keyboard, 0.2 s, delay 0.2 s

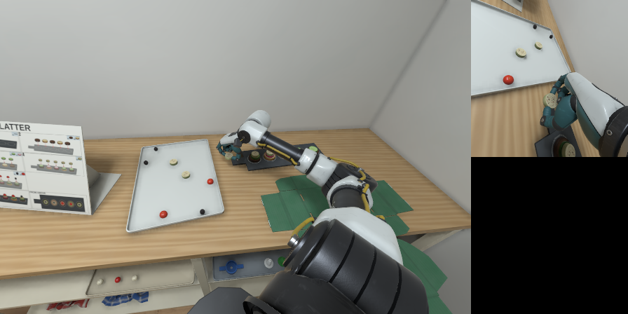R -13 518 568, 0 100 -1, -86 0 51, 16, tips 17 24 107, 17 68 108, 6 44 64, -10 41 56, -22 42 51. Base. Head -46 40. Camera 586, 2 67 74, 100 -3 0

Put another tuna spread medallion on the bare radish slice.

> d42 r1 w25 q1 x14 ring 0 2 0
